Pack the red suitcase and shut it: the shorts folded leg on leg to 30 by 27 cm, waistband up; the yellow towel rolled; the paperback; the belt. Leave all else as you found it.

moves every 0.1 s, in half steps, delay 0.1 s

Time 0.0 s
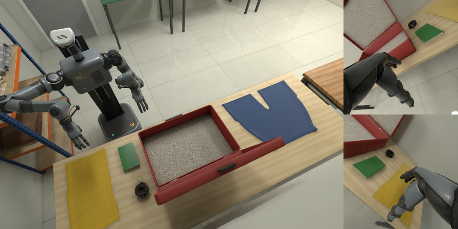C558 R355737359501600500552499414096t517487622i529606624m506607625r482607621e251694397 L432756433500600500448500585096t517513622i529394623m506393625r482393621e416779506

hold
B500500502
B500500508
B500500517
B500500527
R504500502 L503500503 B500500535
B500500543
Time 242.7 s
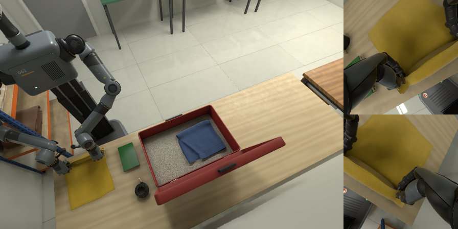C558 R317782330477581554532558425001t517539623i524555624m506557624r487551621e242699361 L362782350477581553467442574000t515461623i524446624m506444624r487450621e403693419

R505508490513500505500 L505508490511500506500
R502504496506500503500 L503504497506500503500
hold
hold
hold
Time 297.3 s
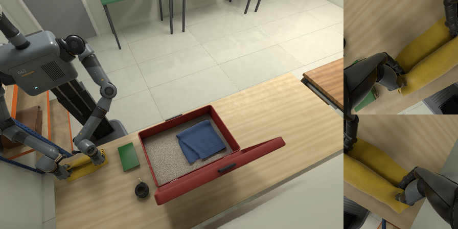C558 R320782324477580555532560426008t516534624i524558625m506560624r487553621e251706367 L364782344476580556468439573011t517468625i524442625m506439625r487446621e396696416

R508510482508500503500 L509510483506500503500
R506508486506500503500 L507508487506500503500
R503506492503500503500 L505506490
hold
hold
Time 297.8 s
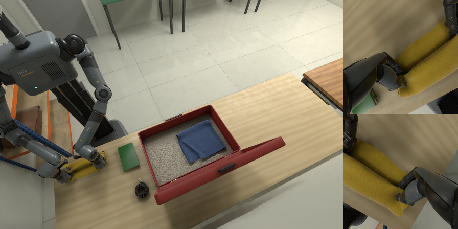C558 R321784321475577559530564430009t516534624i524558625m506560625r487553621e257706363 L365784341474576559470436570011t517468625i524442625m506439625r487446621e391694411

hold
R500498500t500503499i500499499m500499500r500501500 L500500503
R500498500t500502499i500500499m500501500r500503500 L500498503t500496499i500500499r500498500
R499498501t500496499i501506499m500505500r499511500 Lt500502499i501494500m500496500r499490500
R499496501t500499500i500502500m500501500r499507500 L499498501t500498499i500498500m500501500r499494500
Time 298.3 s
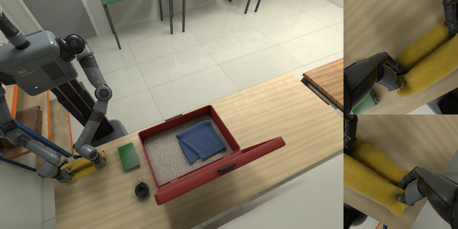C558 R321784321475577559530564430013t516532623i525561624m506562625r486559621e256706364 L365783342474577559469436570015t517469625i525438625m506437625r486441621e392694411

R499496501t500493500i501507500m500505500r499508499 L497496503499500499500t499504499i501494500m500496500r499490499
R500496503499500499500t501496500i500503500m500502500 Lt500501499i500499500m500500499r500497500
R498498504497500497500t501490500i501508500m500507500r499509500 L500498503499500499500t500507498i501494499m500493499r499493500
R499498501t501495500i500501500m500501500r500503500 L500496503496500498500t500502499i500499500m500499500r500499500
R499496501497500500500t500491499i501506500m500506500r499506500 Lt500508499i501494500m500494500r499494500
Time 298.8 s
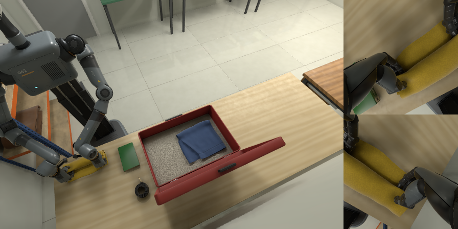C558 R321783322476578558531563429027t517524624i525568625m506567625r486568621e255706364 L365783342475578557469438572024t517474623i525434625m506433624r486433621e394695413

R500496503496500498500t500497500i500502500m500502500r500502500 L499496501496500498500t500504500i500496500m500497500r500497500
R500498503494500497500t499495500i501507500m500508500r499508500 L499496501494500497500t500508501i501491500m500492500r499491500
R500496503493500496500t499500500i500503500m500503500r500503500 L498498504494500497500t500502501i500497500m500497500r500497500
R498498504492500497500t500495500i501507500m500508500r499508500 L498498504492500497500t500506501i501493500m500493500r499493500e515500510
R498498504492500497500t500499500i500502500m500502500r500502500 L497498503492498497500t500501500i500498500m500498500r500498500
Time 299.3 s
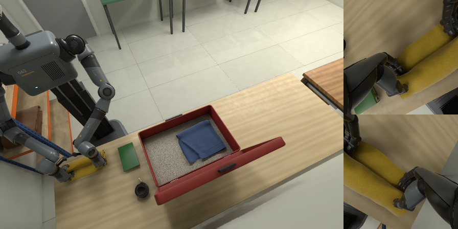C558 R321782322478582552533557425041t517518623i526576625m506576625r485576621e252706367 L365782343477582552467443575041t517482624i526425625m506424624r485425621e396695416

R498498504492500497500t500494500i501507500m500507500r499507500 L499498501492500497500t500506500i501493500m500493500r499493500
R500498503492500497500t500498500i500502500m500502500r500501500 L500498503492500497500t500501500i500499500m500499500r500499500
R498498504490500495500t500493500i501507500m500506500r499506500 L498498504490500495500t500506500i501494500m500494500r499494500
R496500507489500494500t500498500i500501500m500501500r500501500e476498512 L498500507489500494500t500502500i500499500m500499500r500498500
R497500508486500494500t500493500i501506500m500506500r499507500 L497500508486500494500t500507500i501493500m500493500r499493500
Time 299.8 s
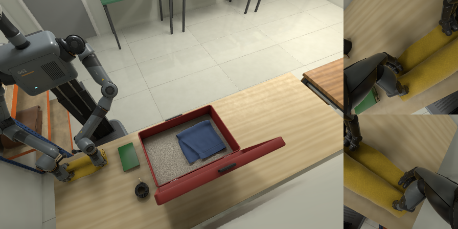C558 R320782323481588544535548420053t517512623i527581625m506581625r484581621e247706370 L365782343481588544464452580051t516487624i527419625m506419625r484419621e399696420

R497500508487500495500 L495500510487500495500
R497500506t500496500
R499500501499500499500r500501500 L499500501499500499500
hold
L500500497500500500500
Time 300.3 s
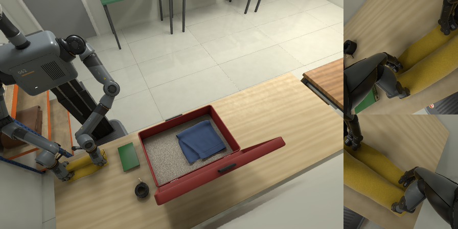C558 R320782324483590540536544418061t516508623i527585625m506586625r484586621e245706372 L364782344483590540463456582061t516492624i527414625m506414625r484414621e401697423

L500500500
R498500507499500499500 L498500507
R495500515496500498500 L494502514497500500500
R491502520496500498500 L492502518496500498500
R492502521496500498500 L491502520496500498500
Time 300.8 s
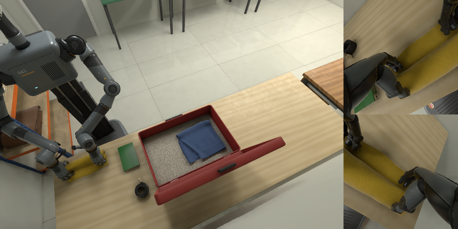C558 R319782327484591538536542417062t516507623i527585625m506586625r484586621e242706374 L363782347483591538463458583061t516492624i527414625m506414625r484414621e401698425

R492502521496500498500 L491502520496502498500
R492504521496500498500 L490504518496502498500
R494502514 L493502513
hold
R500500500
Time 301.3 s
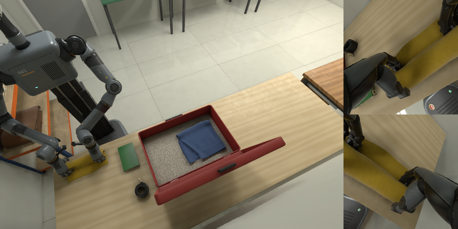C558 R317783330484592536537539416062t516507623i527586625m506586625r484586621e240706378 L361782350484592536464461584061t516492624i527414625m506414625r484414621e402699429

hold
L500500500
R500500500
R500502500 L500504500
R500504500 L500506500
R500506500 L500506500
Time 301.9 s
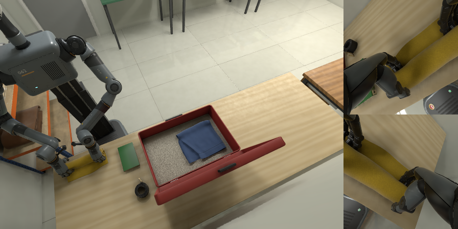C558 R317783330484592536537539416062t516507623i527586625m506586625r484586621e240706378 L361783350484592536464461584061t516492624i527415625m506414624r484414621e402700429

hold
R500504500 L500504503500500500500
R500504503m500501500 L498502504
R497502506i500501500 L498502507
R495502510 L495504513
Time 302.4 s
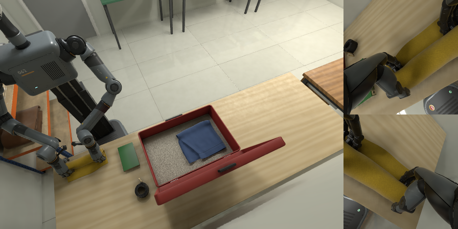C558 R317784330485592536537539416061t516507623i527585625m506585625r484586621e240706379 L361783350484592535463461585061t516492624i527414625m506414624r484414621e402700429

R493502515 L494504517
R491502520m500501500 L492502518m500499501
R491502520 L492502518
R492502518 L492504518i500500499m500499500
R492502518 L494504520
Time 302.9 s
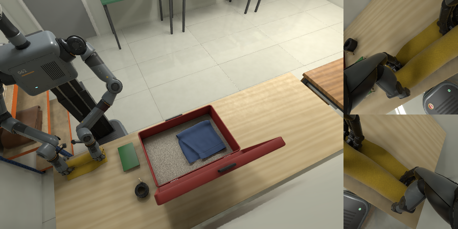C558 R316784334485592536537539415062t516507623i527586625m506587625r484586621e237706381 L359783354484592535464461585062t516492624i527414625m506414625r484414621e403701432

R491502517 L494504520
R490502518 L494502520
R491502520 L494502520
R492502518 L492504518i500500501
R491502517 L492504518
